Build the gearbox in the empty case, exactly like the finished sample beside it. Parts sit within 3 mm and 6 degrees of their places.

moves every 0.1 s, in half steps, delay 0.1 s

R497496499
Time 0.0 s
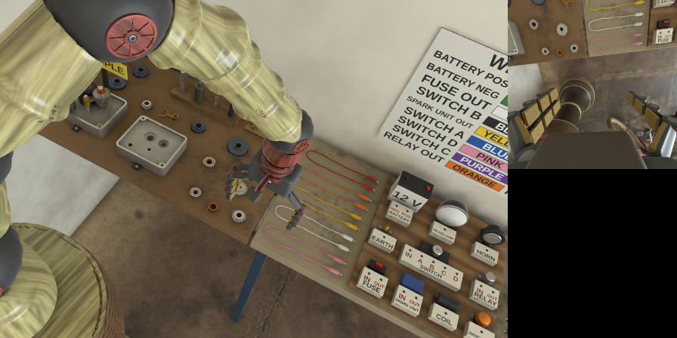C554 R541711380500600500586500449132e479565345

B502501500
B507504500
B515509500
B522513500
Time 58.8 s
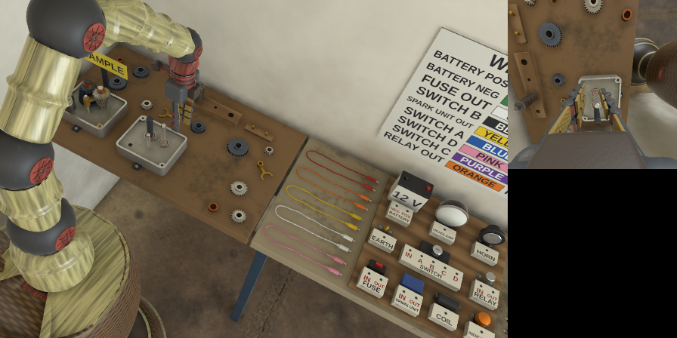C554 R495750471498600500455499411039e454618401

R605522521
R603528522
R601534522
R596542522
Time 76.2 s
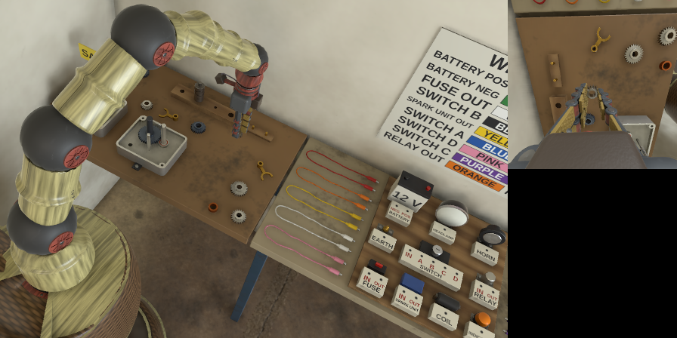C554 R531760477501600500456501410020e473631412

R392458489501510502500
R392460489501510502500
R390464489499510503500
R390468489499510503500
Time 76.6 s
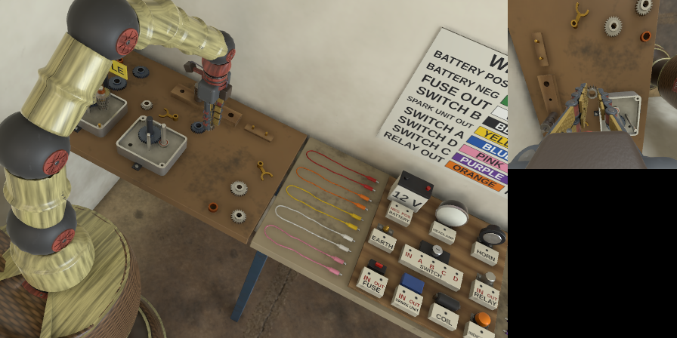C554 R506751475501600501450501413020e456620403

R390472489501508502500
R397484489501506504500
R408498490
R438512492499504503500
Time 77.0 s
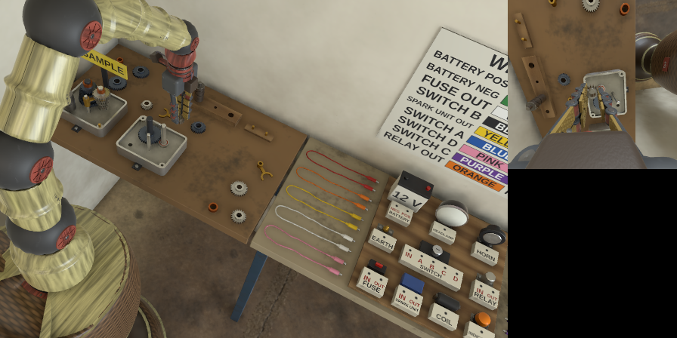C554 R486747474501600501446502416020e447616397

R469520496
hold
R499506498
hold
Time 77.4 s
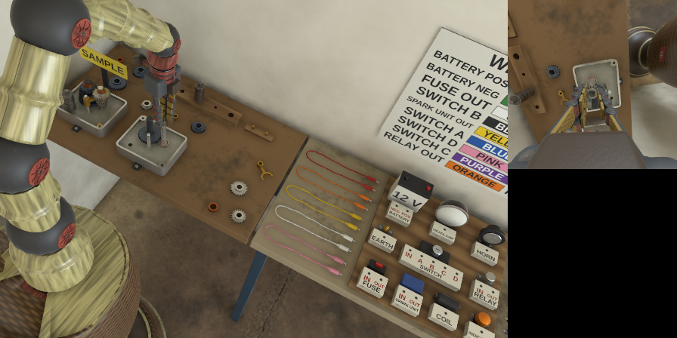C554 R478750473500600500444500417020e445616397

R499496496
hold
hold
hold
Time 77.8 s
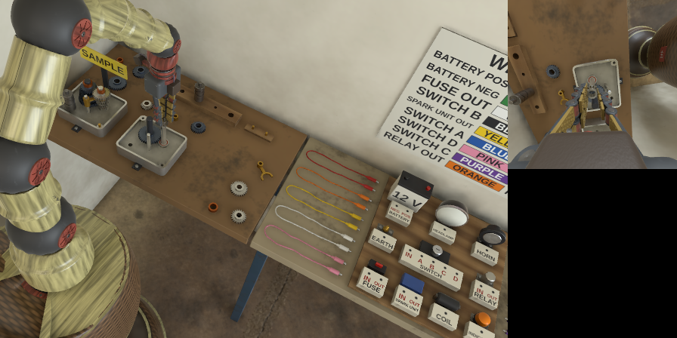C554 R477750473500600501444500417020e445616397

hold
hold
R504496494
hold
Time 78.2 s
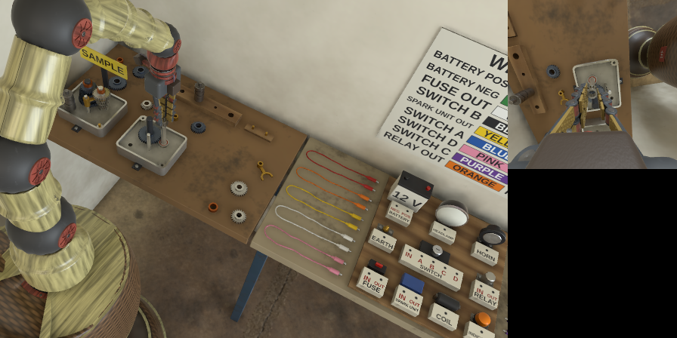C554 R478750473500600500444500417020e445616397

hold
hold
R501504497500504500500
R501512497500506500500
R501518496
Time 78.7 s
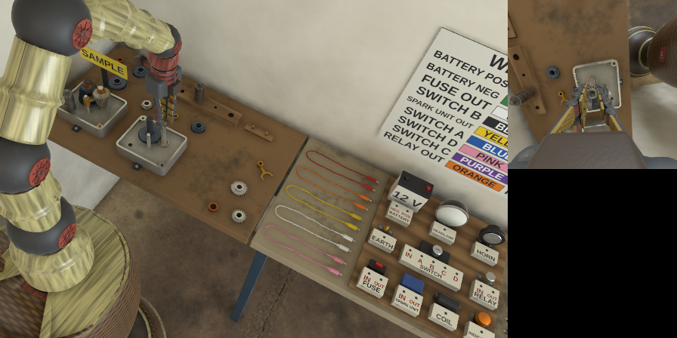C554 R478751473500600500444500417020e445616397

R501518496
R501518496
R501518497
R501520497
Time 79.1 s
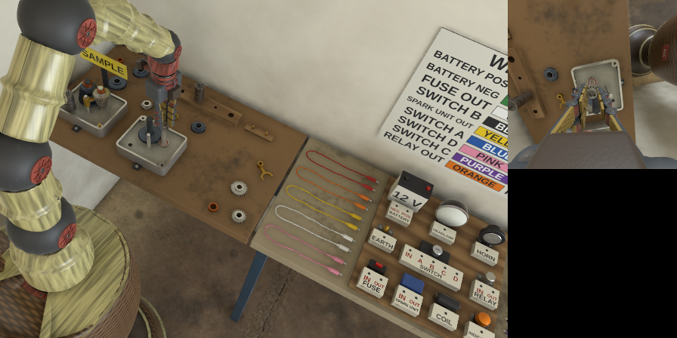C554 R478755472500600500442500418020e446617399

R501520497
R499520498
R499522498
R501534497
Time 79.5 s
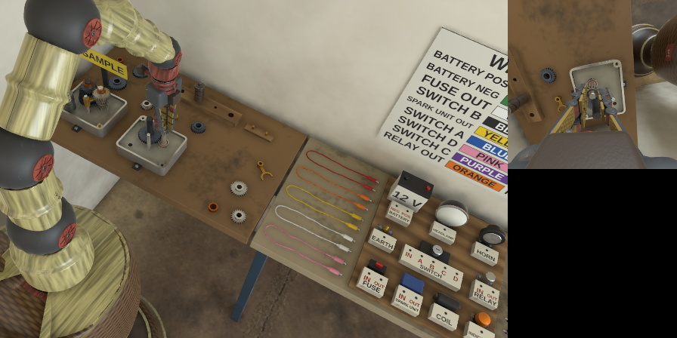C554 R478760473500600500442500418020e447619402

R501544497
R501544496
R499534498
R499524496
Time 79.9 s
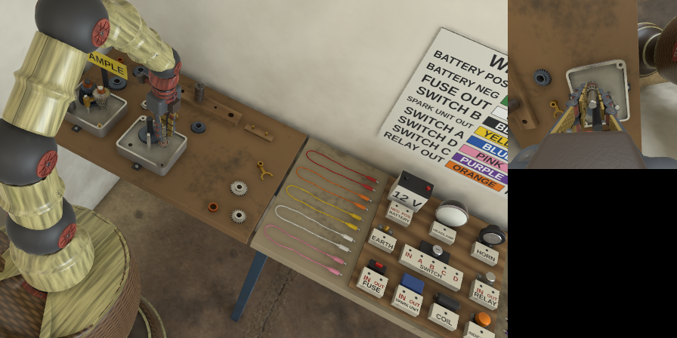C554 R478768473500600500442500418020e450623407

R499516496502500499500
R501506497
R501500497
hold
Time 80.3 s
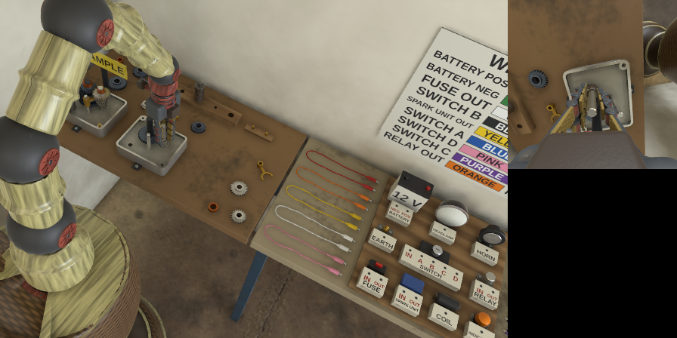C554 R478773472500600501442501418020e450624409

hold
R501498497500500500510
R501498497500500500509
hold
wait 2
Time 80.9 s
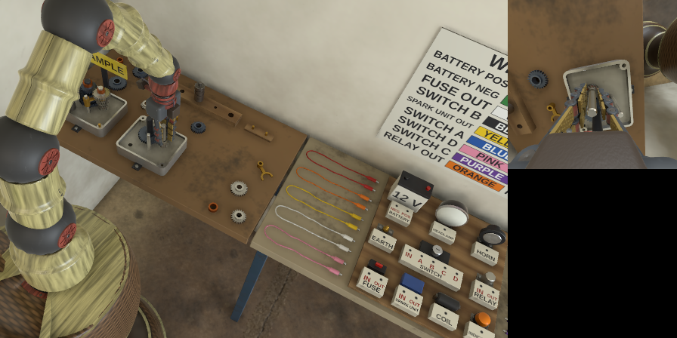C554 R478773472500600501442501418029e450624409

hold
R499490498
R499478498
R501454497
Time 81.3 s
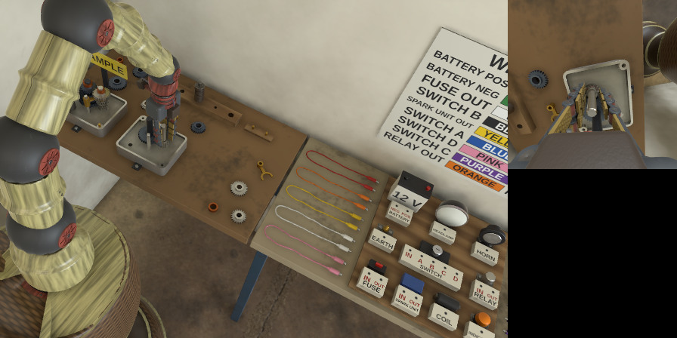C554 R478771473500600501442501418029e450624408

R501426497
R500410500
R498410507
R490430531498500501514
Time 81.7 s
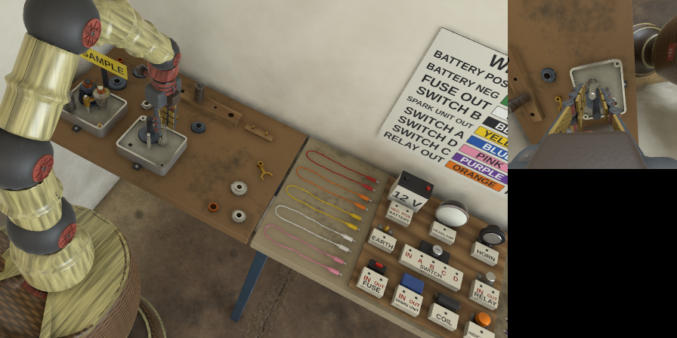C554 R478757473500600501442501418029e447619401

R480456566
R471484593
R466500603501498502500
R464508603
